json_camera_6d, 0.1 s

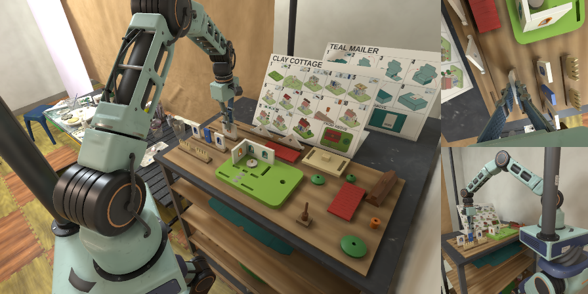R 34 -92 970, 11 79 60, -66 52 -55, 9. Base. Camera 598, -11 -79 -61
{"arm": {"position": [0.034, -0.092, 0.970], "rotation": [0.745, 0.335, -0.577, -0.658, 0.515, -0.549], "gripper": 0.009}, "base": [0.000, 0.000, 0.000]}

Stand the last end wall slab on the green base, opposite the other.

{"arm": {"position": [0.033, -0.094, 0.968], "rotation": [0.745, 0.335, -0.577, -0.658, 0.515, -0.549], "gripper": 0.000}, "base": [0.000, 0.000, 0.000]}
